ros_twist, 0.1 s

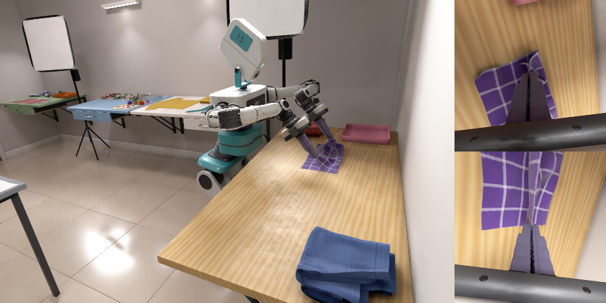R 507 -143 850, 59 5 -80, 80 6 60, 2. L 503 122 846, 59 2 -81, 81 -4 59, 2. Base. Camera 862 -1292 1369, -54 75 -38, 83 56 -8

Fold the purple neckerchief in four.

right_twist: {linear: {x: -0.052, y: -0.004, z: -0.076}, angular: {x: 0.00, y: 0.04, z: 0.00}}
right_gripper: {position: 0.002}
left_twist: {linear: {x: -0.046, y: -0.003, z: -0.072}, angular: {x: 0.05, y: 0.00, z: -0.04}}
left_gripper: {position: 0.002}
cmd_vel: {linear: {x: 0.000, y: 0.000}, angular: {z: 0.00}}
